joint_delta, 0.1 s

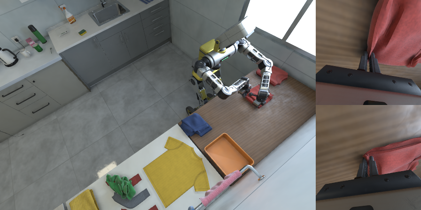R joints 82 4 -108 99 -121 68 -75, 384 84 20, 29 15 -94, -1 99 16, 7. L joints 71 14 -84 70 63 -89 57, 526 82 23, 10 16 -98, -2 99 16, 8. Torso joints 377. Base. Camera 710 -912 1345, -49 17 -86, 54 83 -14

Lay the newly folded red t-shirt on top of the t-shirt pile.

R500496502496505500497499 L500503500499502499497498 B500500500
